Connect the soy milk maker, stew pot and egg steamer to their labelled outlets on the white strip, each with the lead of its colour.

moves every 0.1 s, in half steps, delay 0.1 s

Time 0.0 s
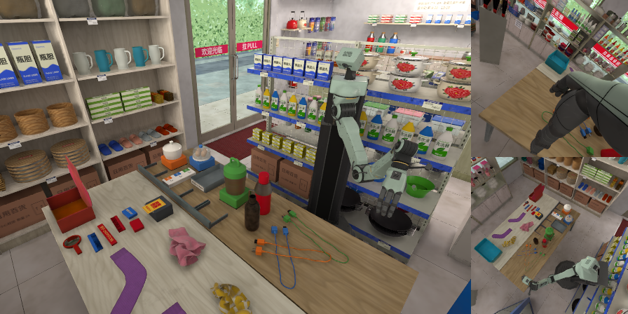C529 R669687471501600492434495425115t519487648i527625649m505626650r484626645e676699553

hold
Rm500498500
Ri497500500m500477498r500488501
Ri495500500m501448482r500451492
Ri493500499m502435455r502430465
Rm502453449r503439438
Rm502479464r504471444
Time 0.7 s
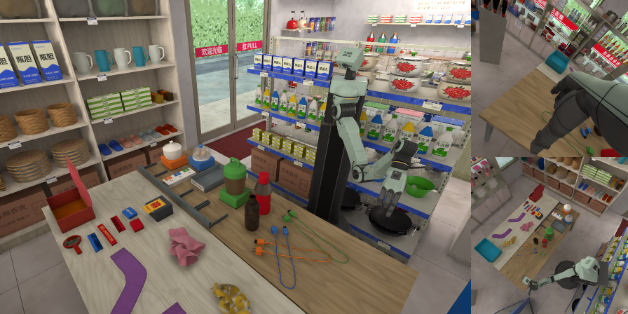C529 R669687471501600492434495425086t519487648i521622649m506563619r484564625e676699553

hold
Rm501498492
Ri500501500m500500494
R488512497495498506500t500503501i500497500
R470534493486496516500t500507501i500494500
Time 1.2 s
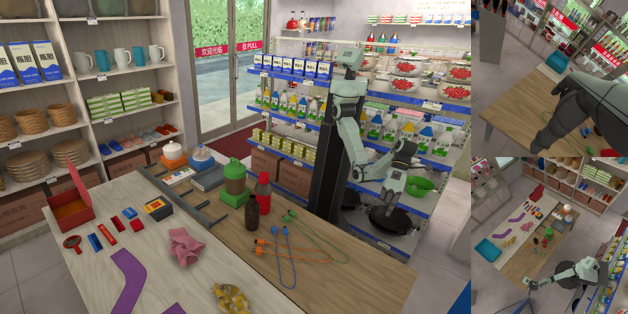C529 R668687470500600492434494425080t520487647i520621650m508552590r487548580e676699553

R449552501487498518500t500510501i500491500
R432558514498502519500t500511500i500490500
R421556527510508516500t500510500i500490500
R420550540522512510500t500510500i500489500
R420544549525514507500t500511500i500489500
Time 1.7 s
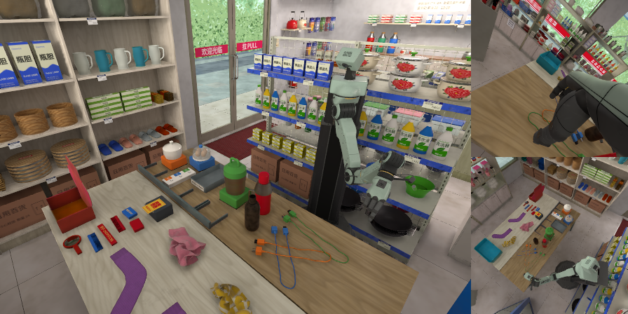C529 R651701474484598492435484426058t520502649i520606650m508553590r487548580e671710564

R423540552525514507500t500512500i500489500
R423536557522512510500t500511500i500489500
R423534557518510513500t500510500i500490500
R421534556517508515500t500510500i500495500
R421536556519508516500t500499500
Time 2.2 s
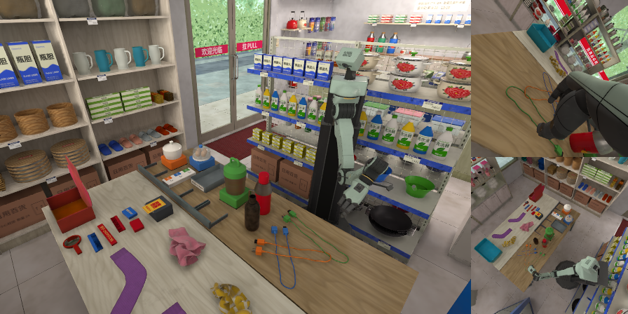C529 R628712490476596514428492431033t520518649i520589650m508553590r487548580e663715569

R422536559519510516500t501509499i501488498m500500498r500501498
R424538559520512514500t499500500i500498500m500500499r500500499
R426542556522512510500t499504500i499500500m500500501
R428548555522512510500t500507499i500497499m500500501
R431554554521510512500t500502500i499502500m500500501
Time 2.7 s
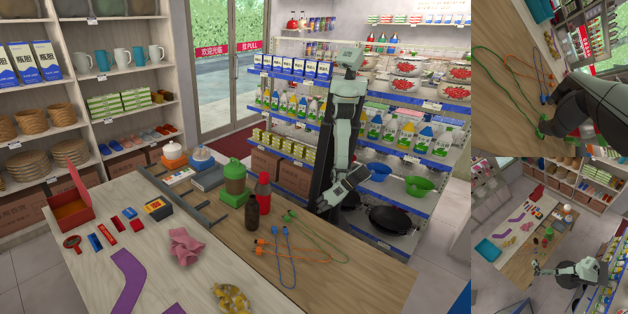C529 R606722508468588535422496438026t519523649i520585650m508552589r487548579e656720578

R434560553521510512500t500501500
R439562551521510512500
R445562547519508511500
R453556540515506509500
R461546532512504508500
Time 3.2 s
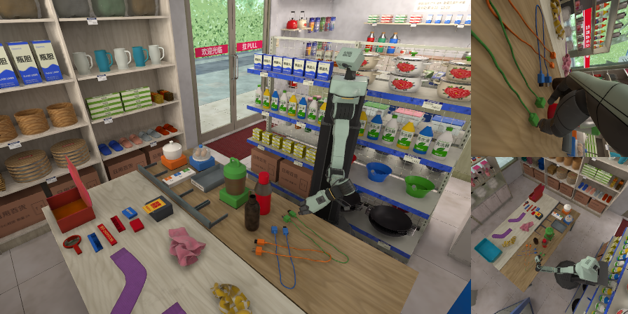C529 R589739523463575555417500445024t519526648i520587650m508552590r487548579e653725587

R477528520509502504500
R492510507
hold
hold
R499502502
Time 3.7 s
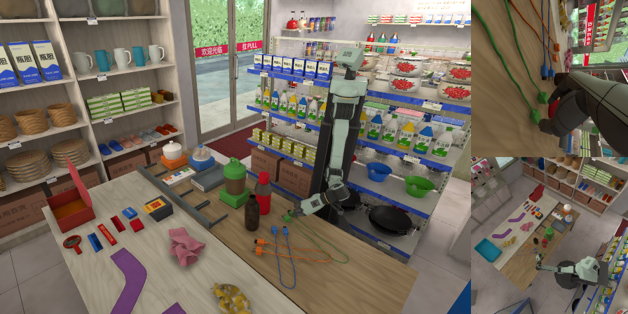C529 R584744526462571559416500446024t519526648i520587650m508552590r487548579e652726590

R494522508
R489540515
R485542524
R483534527
R484524526
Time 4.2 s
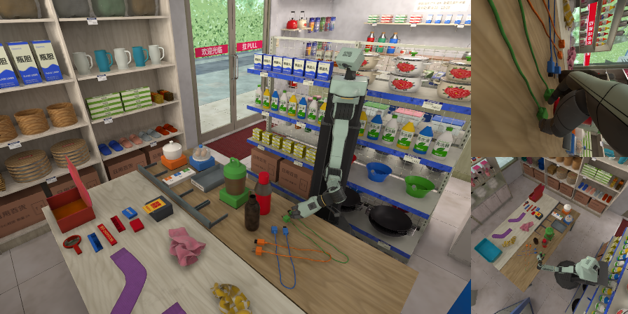C529 R582752531463571559416500446024t519526648i520587650m508552590r487548579e652728594

R488516521
hold
R498502504
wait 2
Rt500501500i500499500
Rt500504500i500496500
hold
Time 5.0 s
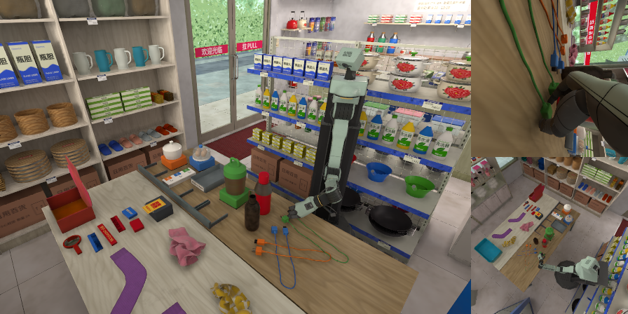C529 R579755534462571559416500446024t519526648i520586650m508552590r487548579e652729599

Rt500504500i500496500
Rt500504500i501496500
Ri501496500
Rt500503500i501496500
Rt500503500i500496500
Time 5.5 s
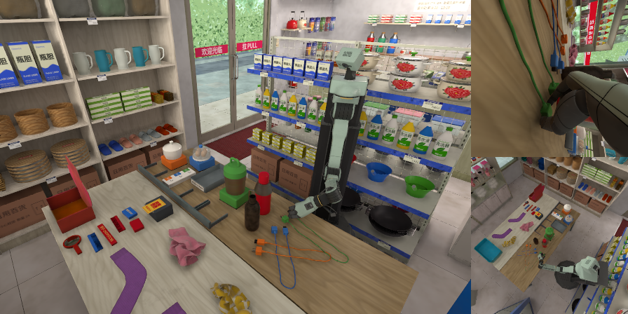C529 R579755534462571559416500446015t520532648i521581650m508552590r487548579e652729599

Rt500504500i500496500
Rt500499500i499500500
Rt501508498i501491498m500500498r500500499
Rt502518494i503482494m500499496r500500497
Rt502526491i504475491r500500496
Rt502525492m500500496
Rt502525492i504476491m500500496r500500497
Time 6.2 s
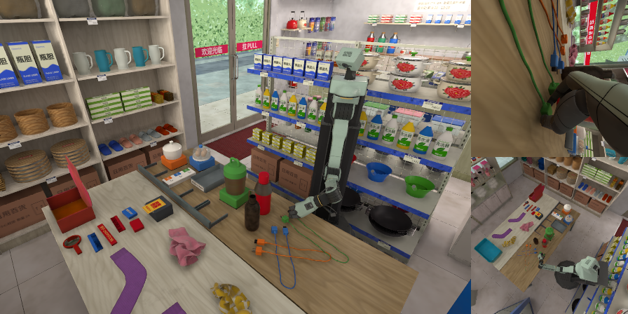C529 R579755534462571559416500446009t520536648i521576650m508552586r487548577e652729599

Rm500500496r500500497
Rm500500496r500500497
R500494500m500500496r500501497
R502464501502494505500m500500496r500501497
R504432500505488509500
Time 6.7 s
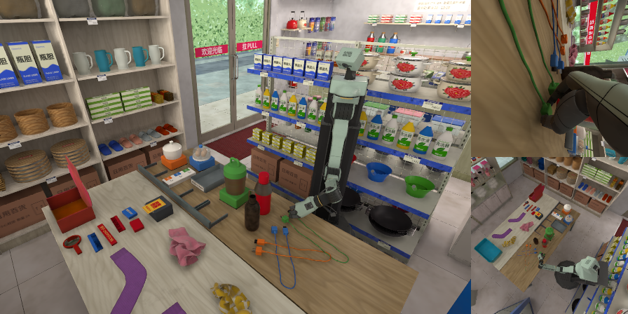C529 R579754534462571559416500446009t519536648i521576650m508552580r487548572e652729599

R510416492506484511500m500501497r500501497
R516412479506484511500
R524412467506484511500
R528414458506484511500t503525492m500501499r499502499
R534416450506484511500
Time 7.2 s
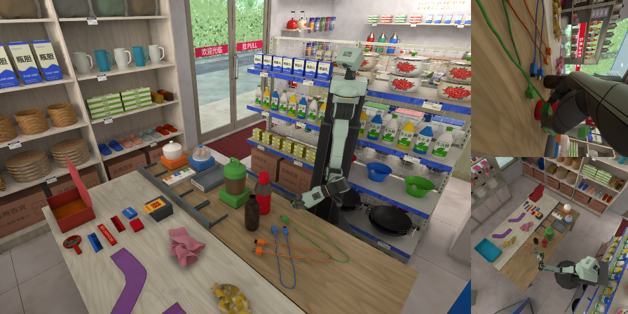C529 R583732530447564555425495434010t519536648i521576650m508553576r487550568e654729596

R538420447506484511500
R541428444506482511500
R544434439506482511500
R545438437506482511500
R546440433504482511500
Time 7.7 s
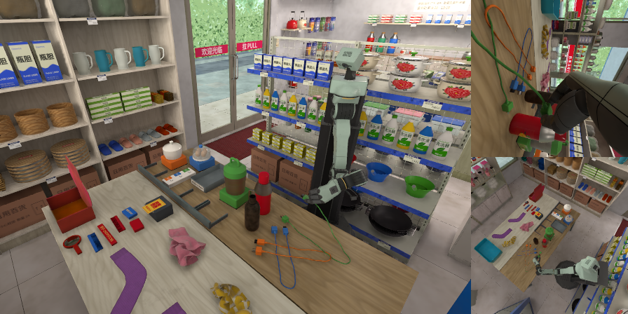C529 R593710514432555548438491422010t519536648i521576650m508554576r486552568e658723583

R549444432504482511500
R550448431506482511500
R551450429504482511500
R552452427505482509500
R552454425505482509500
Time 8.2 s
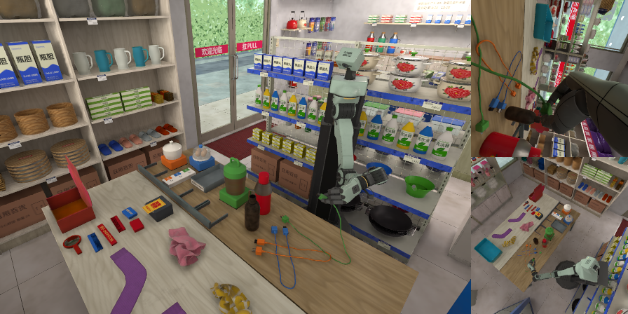C529 R606694494419545538453489412010t519536648i521576650m508554576r486552568e664716571

R552456425505482509500
R551460422505480509500
R552462421505480509500
R551466418505480509500t504525492
R549470414504480511500
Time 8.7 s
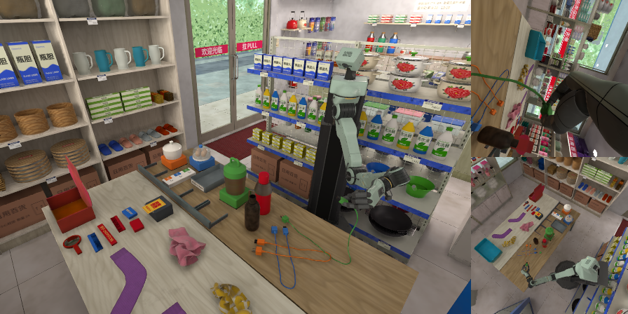C529 R620681472410535525470491405010t519536648i521576650m508554576r486552568e671705559

R548476412504480511500
R548480410503478508500
R547482407503478508500
R547482407502478510500
R544480410502478510500
